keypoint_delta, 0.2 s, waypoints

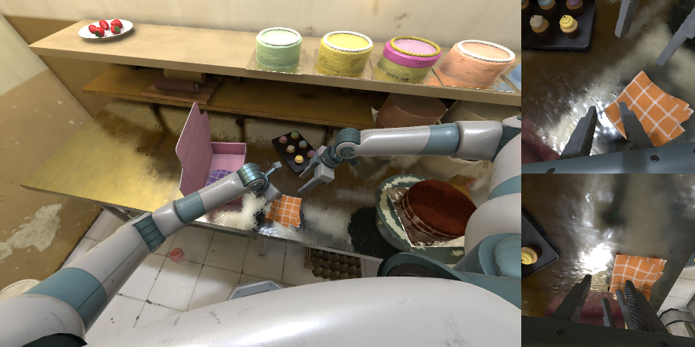R 168 648 412, -34 94 6, -18 0 -98, 60. L 62 714 409, 36 88 30, 64 0 -77, 41. Base. Head -12 54. Camera 761, 0 81 58, 100 0 0

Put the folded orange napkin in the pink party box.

R500500500 L505517506500500500499500500 B500500500
